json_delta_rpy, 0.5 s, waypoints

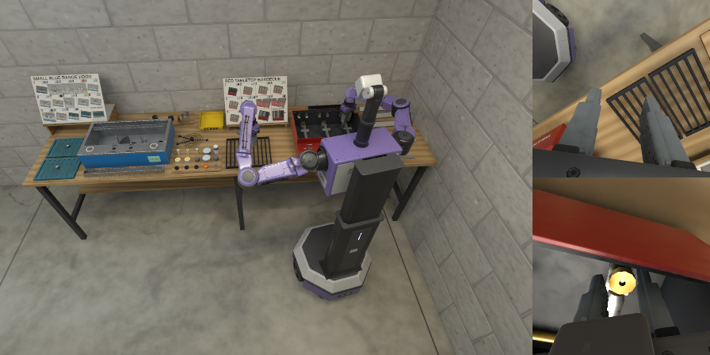R 620 -249 97, 0 0 -100, 25 -97 0, 31. L 340 461 315, 0 0 -100, 82 58 0, 40. Base. Camera -873 691 1445, 63 -16 -76, -26 -97 0

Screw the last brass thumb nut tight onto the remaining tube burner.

{"right": {"position": {"x": 0.3, "y": 0.1, "z": 0.2}, "rotation": {"roll": 0.1, "pitch": 0.0, "yaw": 68.1}}, "left": {"position": {"x": 0.3, "y": -0.3, "z": 0.2}, "rotation": {"roll": 0.1, "pitch": 0.0, "yaw": 0.0}}}
